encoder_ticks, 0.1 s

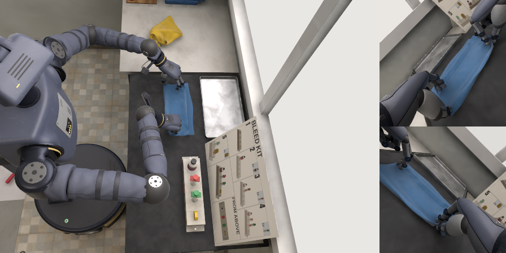R joints 87 16 -105 108 41 -77 97, 506 31 841, 5 0 -100, 99 11 5, 0, tips 16 38 126, 25 49 125, 8 50 127, -10 43 56, -22 42 51. L joints 30 52 -29 112 55 -67 9, 535 251 849, 5 -2 -100, -89 46 -5, 45, tips 15 -17 125, 24 -77 126, 6 -77 125, -10 -40 66, -21 -39 60. Torso joints 632. Base. Camera 368 -518 1995, 17 42 -89, 98 -16 11
3039,2228,849,3277,2513,1169,3156,0,16,38,126,25,49,125,8,50,127,-10,43,56,-22,42,51,2386,2645,1715,3318,2676,1284,2152,45,15,-17,125,24,-77,126,6,-77,125,-10,-40,66,-21,-39,60,632,0,0,2048

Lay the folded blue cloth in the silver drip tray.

3039,2229,848,3278,2513,1168,3156,0,17,62,117,21,41,122,5,39,120,-10,43,56,-21,41,51,2379,2653,1722,3341,2669,1276,2178,44,15,-17,125,23,-77,125,6,-77,125,-10,-40,66,-21,-39,59,632,0,0,2048
